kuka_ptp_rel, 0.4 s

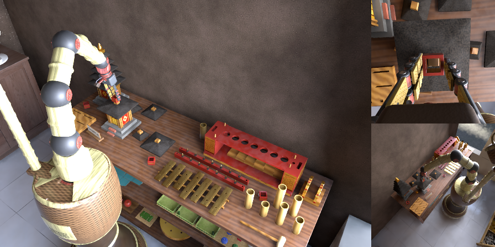R joints -16 13 33 90 -9 35 36, 617 148 251, 17 -4 -98, -22 -98 1, 39. Torso joints 244. Base. Camera -657 -854 1422, 68 29 -67, 37 -93 -2

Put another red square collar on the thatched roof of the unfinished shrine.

PTP_REL {A1 0.23, A2 0.46, A3 0.36, A4 0.04, A5 0.77, A6 -0.89, A7 -1.23}
GRIP(30.5)
